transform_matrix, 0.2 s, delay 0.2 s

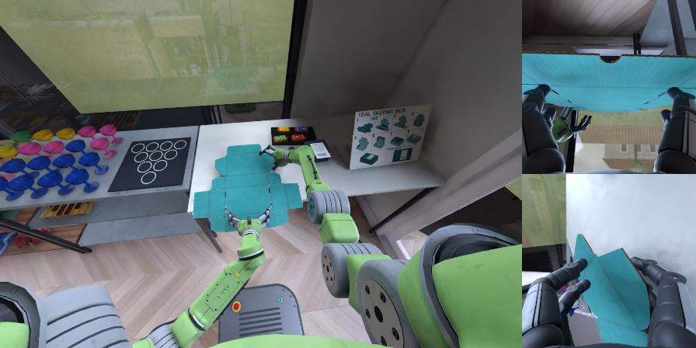R 754 -116 809, 58 58 -57, -40 -41 -82, 60, tips 18 -38 146, 18 38 147, -18 39 147, -18 -38 146. L 450 3 781, 82 0 -58, 1 100 0, 126, tips 18 88 138, 18 -88 138, -18 -88 138, -18 88 138. Base. Head -7 52. Camera 108 -10 1500, 61 -7 -79, -12 -99 0
right matrix: 0.707 -0.403 0.581 0.754 -0.707 -0.410 0.576 -0.116 0.007 -0.818 -0.575 0.809; gripper: 0.060; thumb: 0.018 -0.038 0.146; index: 0.018 0.038 0.147; middle: -0.018 0.039 0.147; ring: -0.018 -0.038 0.146
left matrix: -0.577 0.006 0.817 0.450 0.006 1.000 -0.003 0.003 -0.817 0.003 -0.577 0.781; gripper: 0.126; thumb: 0.018 0.088 0.138; index: 0.018 -0.088 0.138; middle: -0.018 -0.088 0.138; ring: -0.018 0.088 0.138
base: 0.000 0.000 0.000
head: -0.119 0.902

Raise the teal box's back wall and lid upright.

right matrix: 0.707 -0.404 0.581 0.755 -0.707 -0.410 0.575 -0.116 0.006 -0.818 -0.576 0.809; middle: -0.018 0.038 0.146; ring: -0.018 -0.038 0.147
left matrix: -0.576 0.006 0.818 0.499 0.005 1.000 -0.003 0.002 -0.818 0.002 -0.576 0.809; thumb: 0.019 0.088 0.138
head: -0.117 0.901
